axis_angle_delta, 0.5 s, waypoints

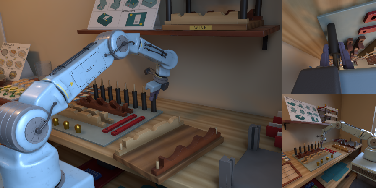R 747 76 83, 0 37 -93, -100 0 0, 22. Camera -258 -655 492, 74 60 -30, 61 -79 -6

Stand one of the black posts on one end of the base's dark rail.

position: -0.3 -1.5 2.0; rotation: 0.07 0.02 -1.00 0.5; gripper: 0.0
